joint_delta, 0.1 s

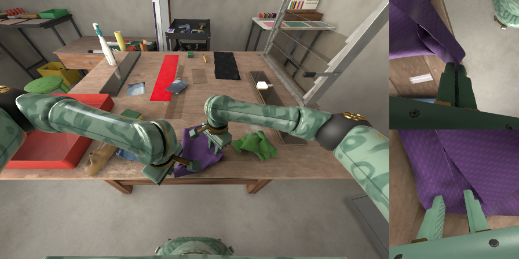R joints 84 24 -87 97 111 -110 -16, 474 -80 26, -5 -3 -100, 82 57 -6, 27. L joints 97 28 -99 133 106 -106 19, 358 82 78, 13 1 -99, -86 50 -11, 2. Torso joints 247. Base. Head 0 50. Camera 183 0 497, 64 0 -77, 0 -100 0

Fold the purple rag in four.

R496500500498494503497500 L500500500500501500500498 B500500500
